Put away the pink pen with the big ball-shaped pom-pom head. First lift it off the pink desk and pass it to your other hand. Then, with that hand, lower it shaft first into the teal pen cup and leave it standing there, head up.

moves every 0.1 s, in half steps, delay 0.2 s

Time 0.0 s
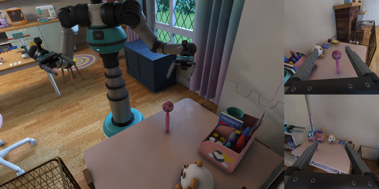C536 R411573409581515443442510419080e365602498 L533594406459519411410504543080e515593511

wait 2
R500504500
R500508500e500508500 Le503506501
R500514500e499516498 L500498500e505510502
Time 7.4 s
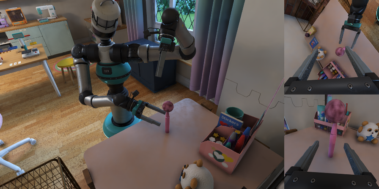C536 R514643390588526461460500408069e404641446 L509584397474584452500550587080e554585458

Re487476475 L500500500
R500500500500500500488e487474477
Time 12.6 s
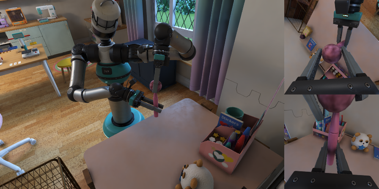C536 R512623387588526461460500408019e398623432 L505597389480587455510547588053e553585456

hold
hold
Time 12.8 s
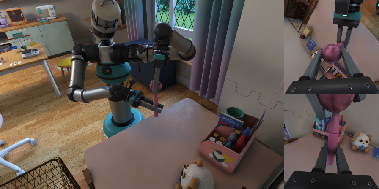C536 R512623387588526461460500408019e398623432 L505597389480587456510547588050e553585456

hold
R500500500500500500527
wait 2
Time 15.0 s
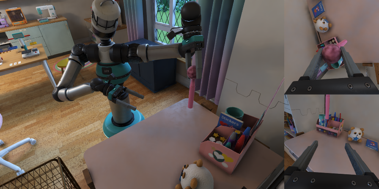C536 R487621398588526461460500408080e373626438 L543580382503587452468547583050e552580453

L591490487499466498500
L593496486499466496500
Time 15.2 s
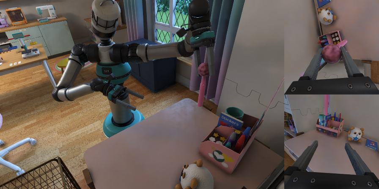C536 R486621398588526461460500408080e372626438 L555577380510588453455546576050e551578452

L594504483501464496500
L592510484499464498500
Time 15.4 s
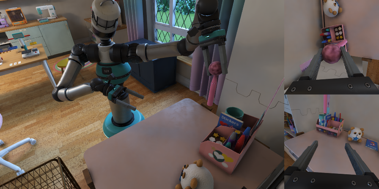C536 R486621398588526461460500408080e372626438 L565576379516588455445546570050e550576451

L593516486499466498500
L579516489499472496500
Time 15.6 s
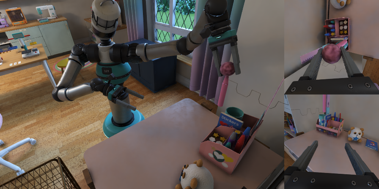C536 R486621398588526461460500408080e372626438 L575577378523588458437546562050e549573449

L554514491499482496500
L530508496
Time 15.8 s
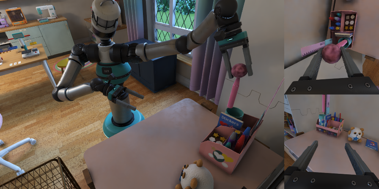C536 R486621398588526461460500408080e372626438 L585579376527588461430546554050e547571447

L512502498499498498500
hold
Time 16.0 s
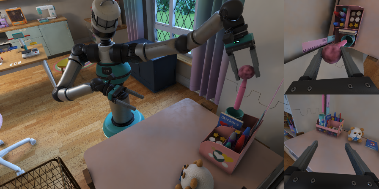C536 R486621398588526461460500408080e372626438 L590580376530588462427547550050e546570445

hold
hold
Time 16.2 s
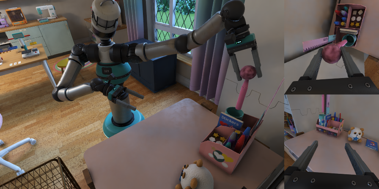C536 R486621398588526461460500408080e372626438 L590580376531587462427547550050e546570445

L500516500501500502500
L500536500
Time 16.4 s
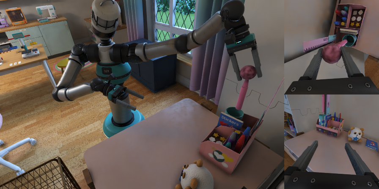C536 R486621398588526461460500408080e372626438 L590580375531587462427547550050e546570445

L502558499501500502500
L500572500501500504500
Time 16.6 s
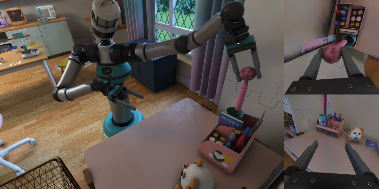C536 R486621398588526461460500408080e372626438 L590583375530587462427547550050e546570445

L500578500
L501578502501500504500
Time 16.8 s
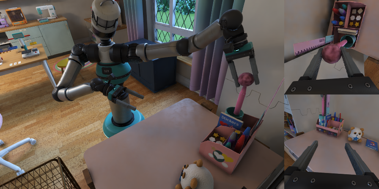C536 R486621398588526461460500408080e372626438 L590589375530588463427546550050e548574447

L499570503
L498558501
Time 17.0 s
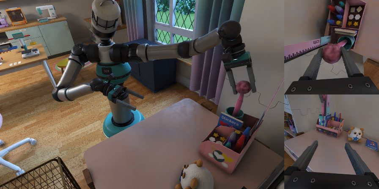C536 R486621398588527461460500408080e372626438 L591598375529588463426545550050e550579450

L500540500501500502500
L500528500
